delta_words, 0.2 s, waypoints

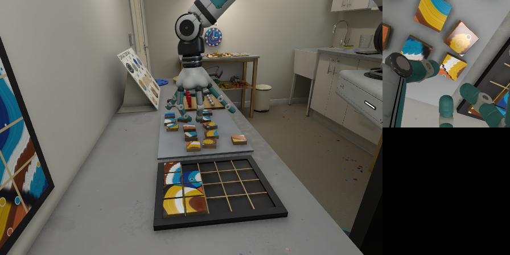R 6 254 654, 4 100 -8, -36 -6 -93, 35, tips 0 -26 147, 108 -35 133, 15 20 147, -15 20 146, -113 -36 129. Camera 364, -2 41 91, 100 4 0

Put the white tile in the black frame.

R right 24 up 33 away 33 tipaway 3 cw 24 tipright 1 open 19t500491500i504499496m506508500r494508500l500500500
